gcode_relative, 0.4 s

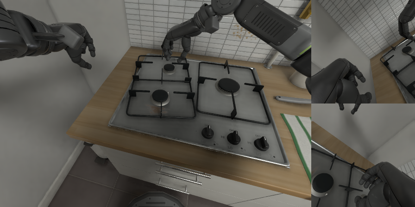R 569 -65 332, 7 6 -100, 36 93 8, 26, tips 15 26 124, 21 67 126, 4 67 125, -12 68 122, -27 70 109. L 468 190 391, 35 -5 -94, -93 13 -35, 14, tips 15 -26 124, 15 -67 125, 7 -43 74, -10 -40 66, -22 -40 59. Base. Head 0 45. Camera 115 1 610, 65 0 -76, 0 -100 0

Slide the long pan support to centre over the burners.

T1 G91 G1 X24.5 Y30.4 Z-18.0 A-2.7 B3.4 C14.4 S25.6
T2 G91 G1 X0.1 Y0.5 Z-0.1 A0.0 B0.0 C0.0 S14.2
